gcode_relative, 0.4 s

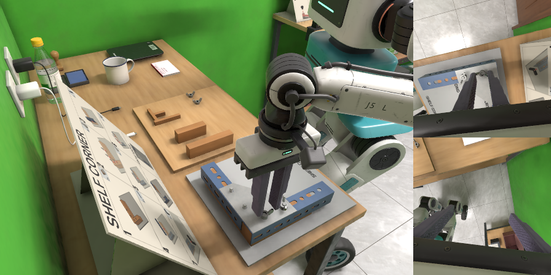R 349 -380 296, 0 0 -100, 0 -100 0, 128. L 421 487 98, 0 0 -100, 95 31 0, 27. Base. Camera 570 831 548, -8 -77 -63, -99 11 0

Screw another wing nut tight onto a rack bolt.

T2 G91 G1 X-0.1 Y0.0 Z-7.5 A0.1 B0.1 C38.5 S26.6
